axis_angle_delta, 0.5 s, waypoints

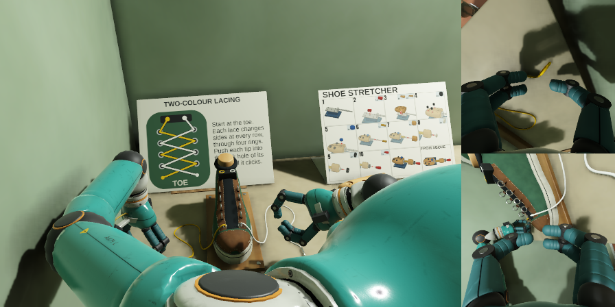R 425 -82 112, 69 52 -50, -45 -24 -86, 13, tips 0 -15 130, 12 14 130, -12 14 130. L 607 181 15, -1 0 -100, 87 49 0, 32, tips 0 25 130, 12 -24 130, -12 -24 131. Base. Camera -125 320 613, 79 -42 -44, -49 -87 -5

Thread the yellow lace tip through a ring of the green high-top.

right position: 0.0 0.0 0.0; gripper: 1.3; thumb: 0.0 0.0 0.0; index: 0.0 0.0 0.0; middle: 0.0 0.0 0.0
left position: 0.2 0.4 -1.9; rotation: 0.14 0.07 0.99 1.2; gripper: 3.2; thumb: 0.0 0.1 0.0; index: 0.0 0.0 0.0; middle: 0.0 0.0 0.0
base: 0.0 0.0 0.0
